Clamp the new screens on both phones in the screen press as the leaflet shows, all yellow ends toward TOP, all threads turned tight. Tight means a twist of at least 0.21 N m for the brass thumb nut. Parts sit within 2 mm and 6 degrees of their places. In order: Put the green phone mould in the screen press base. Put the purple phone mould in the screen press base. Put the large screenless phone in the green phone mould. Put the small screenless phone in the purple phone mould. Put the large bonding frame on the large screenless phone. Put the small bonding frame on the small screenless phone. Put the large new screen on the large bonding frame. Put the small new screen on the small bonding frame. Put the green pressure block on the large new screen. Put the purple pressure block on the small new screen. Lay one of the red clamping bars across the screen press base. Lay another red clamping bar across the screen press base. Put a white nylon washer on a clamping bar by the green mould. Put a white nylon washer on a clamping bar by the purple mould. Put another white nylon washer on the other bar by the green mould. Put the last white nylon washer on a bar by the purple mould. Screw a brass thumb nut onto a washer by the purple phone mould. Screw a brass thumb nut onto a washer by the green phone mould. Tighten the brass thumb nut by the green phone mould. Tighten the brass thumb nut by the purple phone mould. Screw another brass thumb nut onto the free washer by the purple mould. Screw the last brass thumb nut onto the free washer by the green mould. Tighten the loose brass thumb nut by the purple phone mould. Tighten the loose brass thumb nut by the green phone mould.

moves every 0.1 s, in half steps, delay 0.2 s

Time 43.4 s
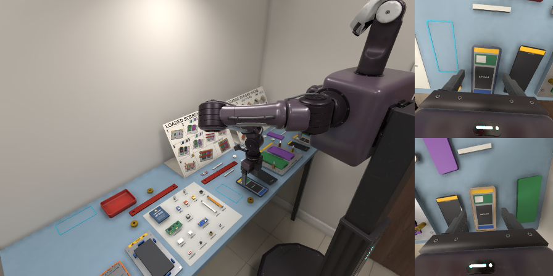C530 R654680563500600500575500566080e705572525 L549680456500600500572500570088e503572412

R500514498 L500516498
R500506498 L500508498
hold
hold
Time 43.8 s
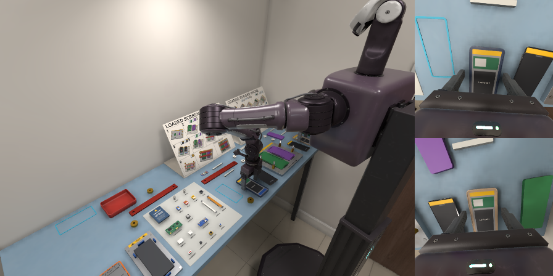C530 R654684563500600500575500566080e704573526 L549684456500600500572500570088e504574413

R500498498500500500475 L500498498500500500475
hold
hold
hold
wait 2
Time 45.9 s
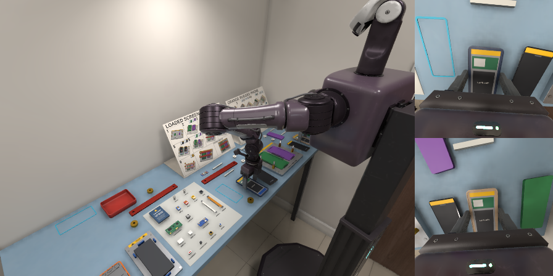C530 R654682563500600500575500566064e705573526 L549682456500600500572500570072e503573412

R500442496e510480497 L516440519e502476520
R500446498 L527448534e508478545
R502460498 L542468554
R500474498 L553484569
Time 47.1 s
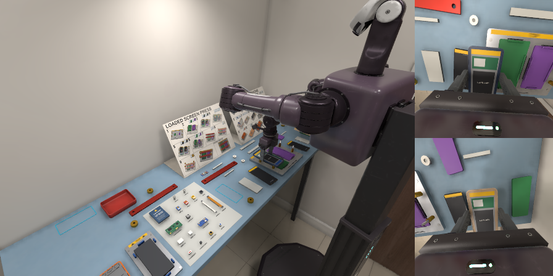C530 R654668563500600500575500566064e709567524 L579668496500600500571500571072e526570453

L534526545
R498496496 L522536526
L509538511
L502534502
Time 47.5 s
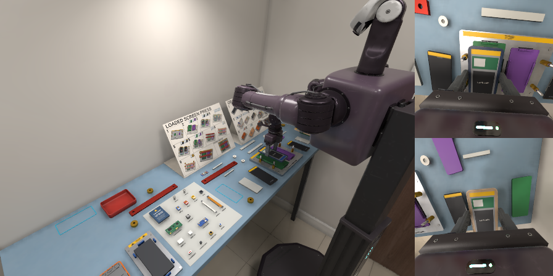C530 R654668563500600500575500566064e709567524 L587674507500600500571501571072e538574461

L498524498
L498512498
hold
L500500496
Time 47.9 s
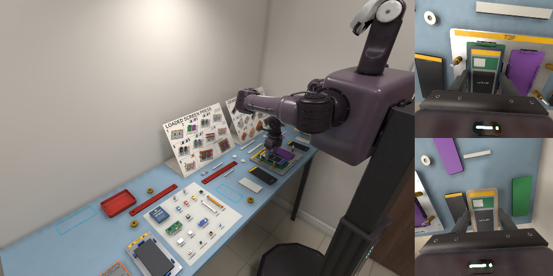C530 R654668563500600500575500566064e709567524 L588680508500600500571500571072e539577462

hold
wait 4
L500500496
L500504496
L498506496
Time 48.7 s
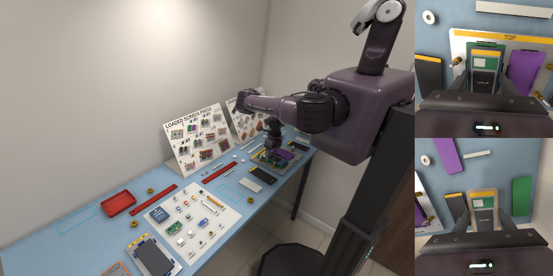C530 R654668563500600500575500566064e709567524 L588680507500600500571500571072e539578462

L498506496
hold
hold
hold
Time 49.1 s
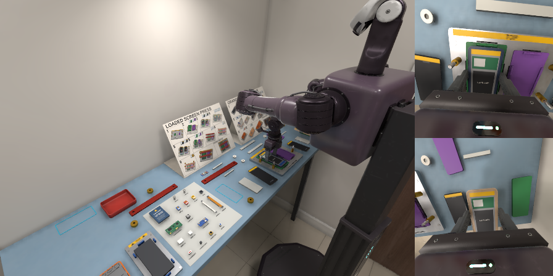C530 R654668563500600500575500566064e709567524 L588681507500600500571500571072e540579462

hold
hold
L500500496500500500510
L500500496500500500507
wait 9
R489496489 L500488498
R478496480 L498476496
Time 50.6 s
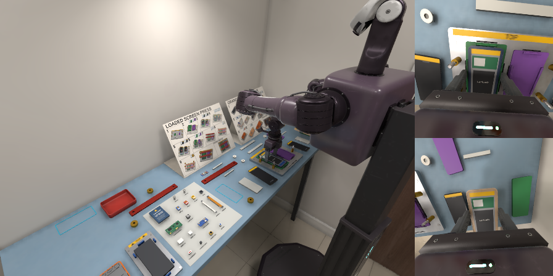C530 R654668563500600500575500566064e709567524 L588681507500600500571500571079e540579462

R461498467 L493460493
R444498451500498500500 L485450487500502500500
R429496440500496500500 L472450476500504500500
R419496435500496500500 L455458462500506500500e456468474
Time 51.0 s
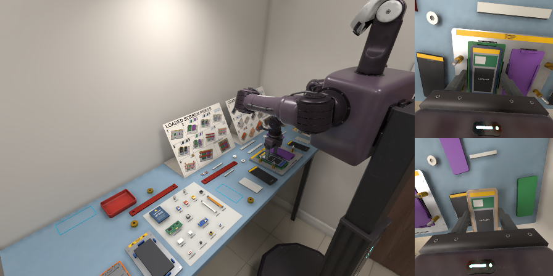C530 R648668558500600500575500566064e706568526 L587675507500600500571500570079e536574461

R415498431500496500500 L438474451500508498500e445472461
R415498431500496500500 L427490442500510498500
R415498431500496500500e428508522 L423498435500512500500
R417498433500496500500e422506520 L421498433498512500500
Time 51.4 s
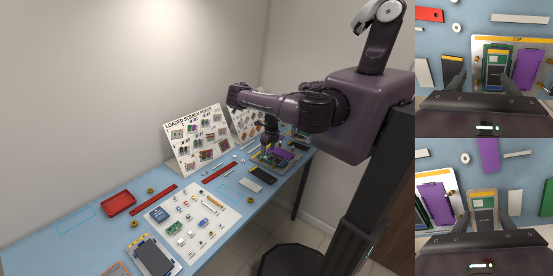C530 R630668544500600500573500568064e694570530 L576668498500600500575500566079e523568451

R423502437500496500500 L421498435498510500500
R433512442 L423500437500510500500
R447524456500498502500 L433500442500510500500
R464534469 L444500451500508502500
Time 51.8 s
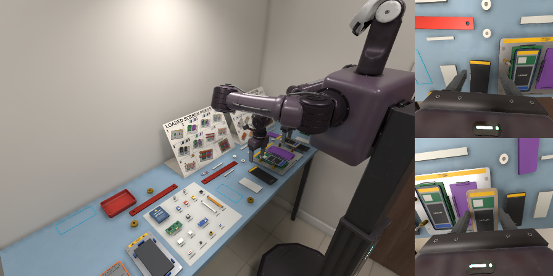C530 R612668530500600500571500570064e678573534 L558668484500600500580500560079e510565434

R483538485 L463498467500506502500
R497538494 L478498480
R502526498 L491498491
R502514500
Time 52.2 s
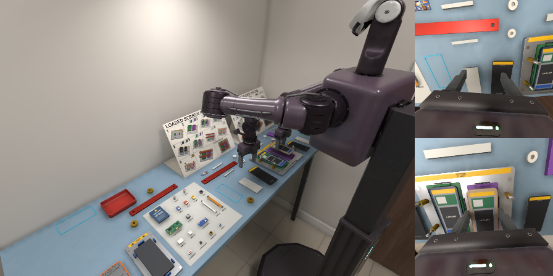C530 R605676524500600500571500571064e672578533 L547668475500600500583500555079e506564423

R500504500
R502500498
hold
hold
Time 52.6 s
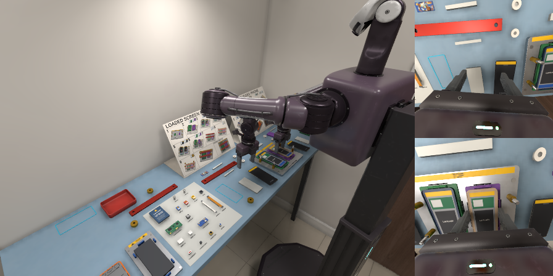C530 R605680524500600500571501571064e671579533 L546668474500600500583500555079e505564423

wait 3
R502498500 L502500500
hold
L502498498
hold
hold
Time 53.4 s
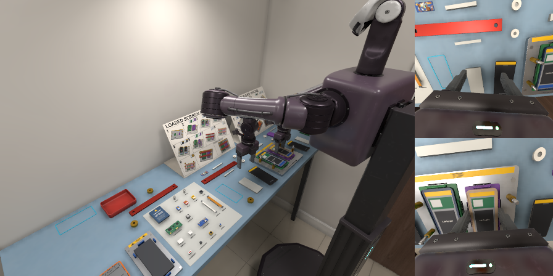C530 R605680525500600500571501571064e672579533 L546668475500600500583500555079e506564423

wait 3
R502502498
R504504498
R504506498
R502506498
hold
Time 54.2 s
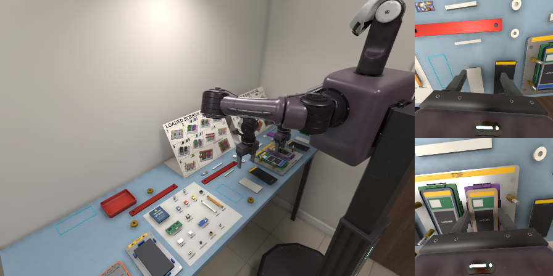C530 R605680525500600500571501571064e672579533 L546668475500600500583500555079e506564423

R500500498
hold
hold
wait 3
R502500498500500500510
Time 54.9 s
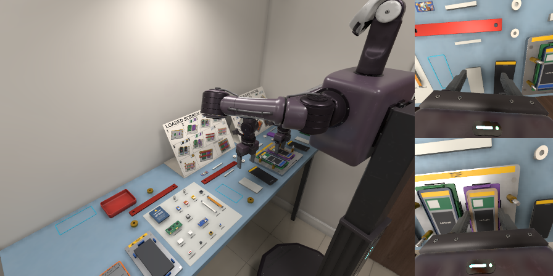C530 R605681525500600500571500571064e671579533 L546668474500600500583500555079e506564423

R502500498500500500507 L500498498500502500500
hold
hold
hold
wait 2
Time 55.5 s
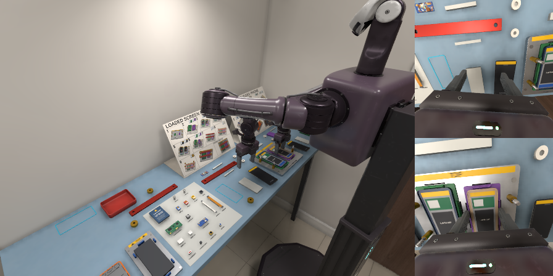C530 R605681525500600500571500571071e671579533 L546668474500600500584500554079e505564423

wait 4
R500490498500500500506 L493500493500504500506
R500478498500498500500 L479500486500508500500
R500462502500494500500 L460498477500514500500
R499452510500490500500 L443498467500522500500e486486453
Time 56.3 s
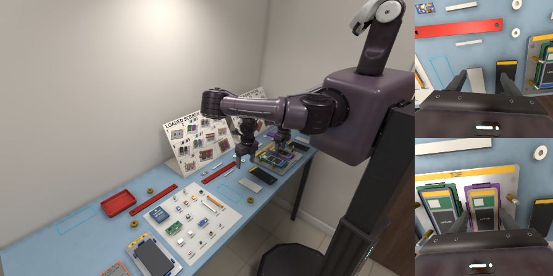C530 R605679525500600500570500571074e672579533 L544668473500600500585500552079e505564421

R496452524500476500500 L425498460500530500500e487484441
R491456535500464500500 L413500455500534500500e488488429
R490472543500458500500 L410500452500534500500
R492486544500456500500e482478503 L412498453500534500500e496504425
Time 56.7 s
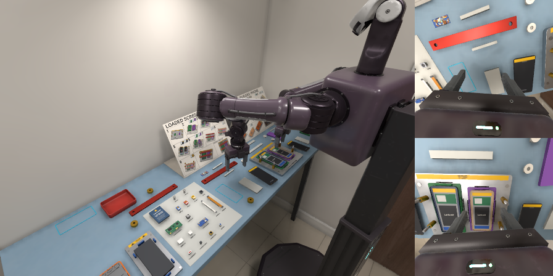C530 R604669530500600500557500582077e672573534 L528668465500600500595500533085e502561407

R495494534500464500500 L412498453500534500500
R496496524502476500500 L410500450500534500500
R501500510 L412498451500536500500
R502500502500498500500e494500500 L412498453500536502500e506510456
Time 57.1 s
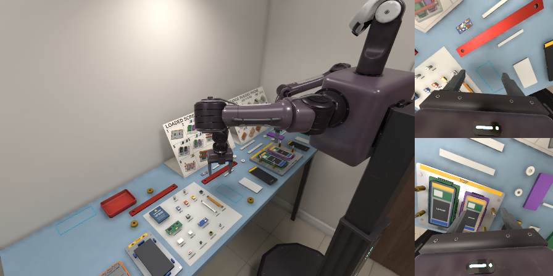C530 R602668538500600500532500595077e670569534 L507668454501600500600499507085e502561390

L412498453500536502500e505508464
R502498500 L414498453500534500500
L423498462500530500500
L437498465500526502500
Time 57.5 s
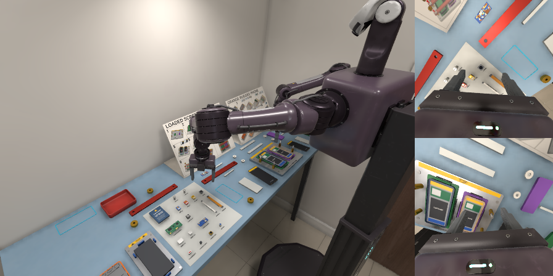C530 R602668538500600500531500595077e670569534 L489668445501600500599499483085e503562382

L456498476500518502500
L475498486500510502500
L491498493500506502500
hold
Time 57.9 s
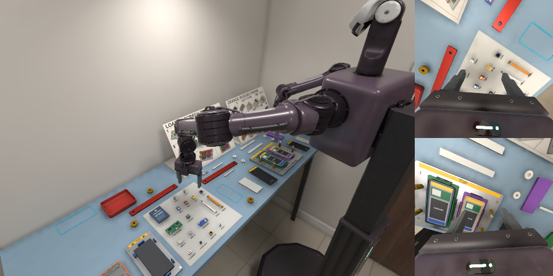C530 R602668538500600500532500595077e670569534 L476668439500600500594500466085e503562379

L502496498500500500500
hold
hold
B499503499
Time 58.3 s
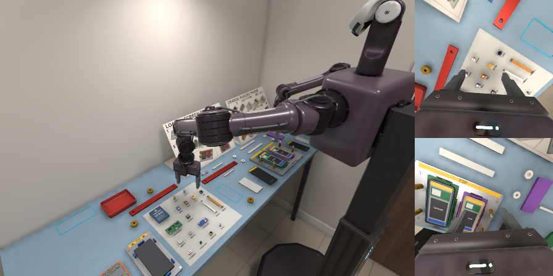C530 R602668538500600500532500595077e670569534 L475668438500600500594500465085e504562379

B498507497
B497512495
B496518493
B495523492
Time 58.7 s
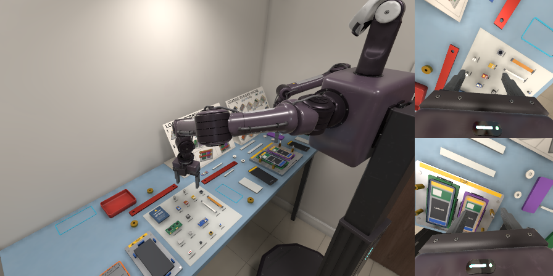C530 R602668537500600500532500595077e669569532 L474667438500600500593500464085e501562378

B494527490
B493532488
B492536486
B491540485
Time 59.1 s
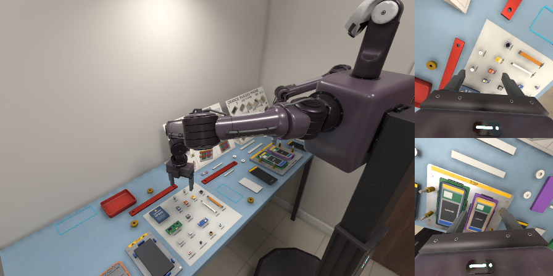C530 R597668529500600500535500594077e664569522 L466668434500600500592500461085e492562373

B490544484
B490547482
B489550481
B488553480
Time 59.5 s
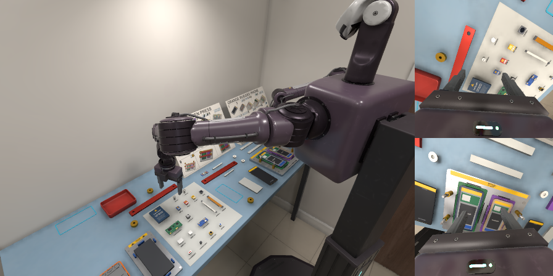C530 R589668516500600500540500592077e655569506 L453668428500600500590500457085e476562367

B488555479
B488557478
B487559478
B487560478
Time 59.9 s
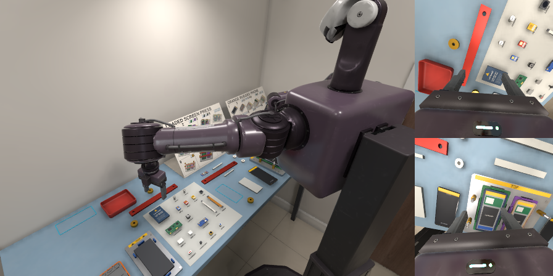C530 R577668501500600500546500589077e644569487 L436668422500600500587500451085e455562360

B487561477
B487561477
B487561477
B487561477
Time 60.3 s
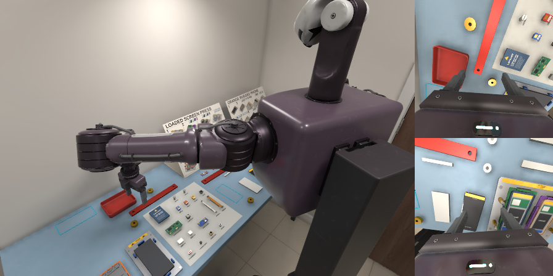C530 R564667486500600500552500585077e629569467 L417668417500600500583500445085e432562353

B487559478
B487557478
L504498498 B488555479
B488554480
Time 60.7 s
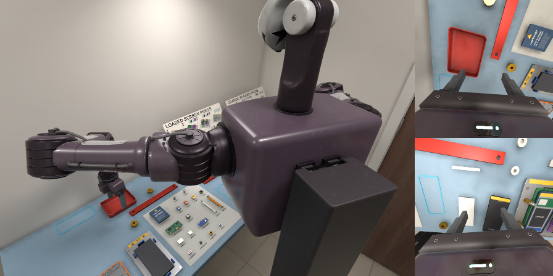C530 R549667471500600500558500581077e613569448 L399668413500600500579500439085e409562348

B489551481
B490547482
B490544483
B491541485
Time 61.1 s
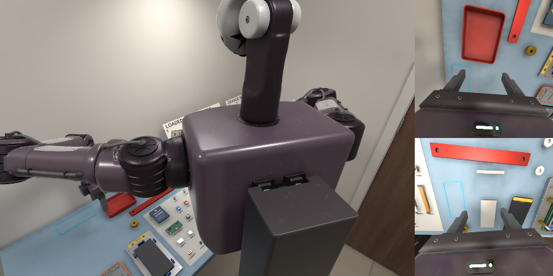C530 R536667460500600500563500578077e599569432 L382668410500600500576500435085e388562345

B492536486
B493532488
B493528490
B495523491
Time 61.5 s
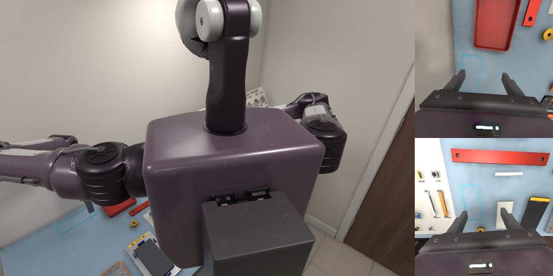C530 R526667452500600500566500575077e588569422 L371668409500600500573500431085e374562344

B496518493
B497513495
B498508497
hold
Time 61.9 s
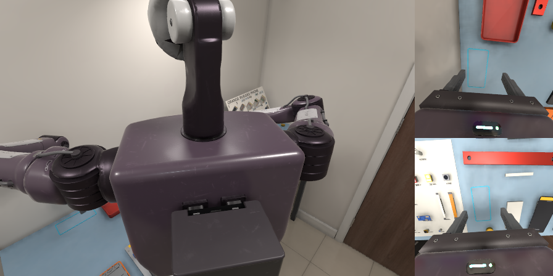C530 R521668448500600500568500574077e582569416 L364668409500600500571500430085e366562344

hold
hold
hold
hold
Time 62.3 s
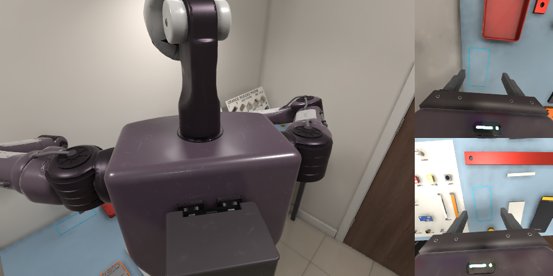C530 R521668448500600500568500573077e581569416 L364668409500600500571500430085e365562343

hold
hold
hold
hold
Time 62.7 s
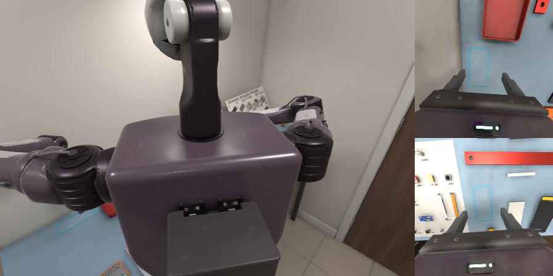C530 R521667448500600500568500573077e581569416 L364668409500600500571500430085e365562343

hold
hold
L504496498
hold
hold
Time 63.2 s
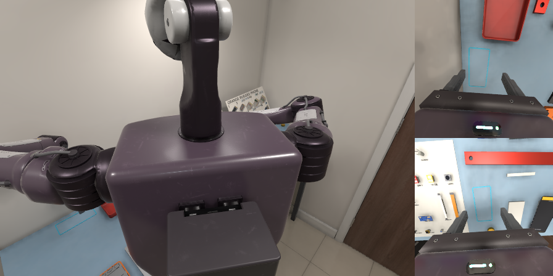C530 R521668448500600500568500573077e581569416 L364668409500600500571500430085e365562343

hold
L498504498
L494514500
L490526501
L488536503
